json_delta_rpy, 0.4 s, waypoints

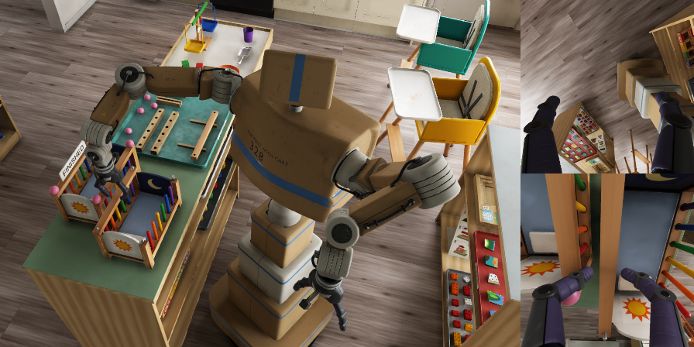R 424 -434 181, 0 1 -100, -50 87 1, 37, tips 0 -27 146, 0 26 146. L 325 374 375, 0 0 -100, 0 -100 0, 126, tips 0 75 146, 0 -74 147. Base. Camera 800 568 1439, -49 -43 -76, -69 72 4

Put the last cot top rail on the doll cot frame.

{"right": {"position": {"x": -1.0, "y": 0.7, "z": 36.7}, "rotation": {"roll": 0.0, "pitch": 0.1, "yaw": 0.0}, "grip": 0.26, "thumb": {"thumb_x": 0.0, "thumb_y": 0.9, "thumb_z": 0.7}, "index": {"index_x": 0.0, "index_y": -1.8, "index_z": 0.2}}, "left": {"position": {"x": -0.2, "y": 0.1, "z": 0.0}}}
